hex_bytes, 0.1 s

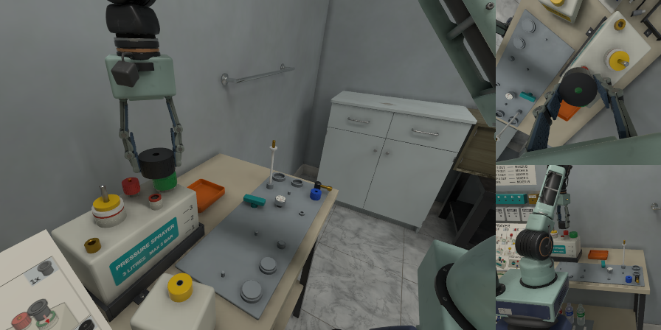R -171 214 418, 0 100 0, -92 0 -38, 62. Base. Camera 1232, 2 47 88, 100 -3 0

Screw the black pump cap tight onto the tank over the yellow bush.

8069277AB7F880671B9FB800800800
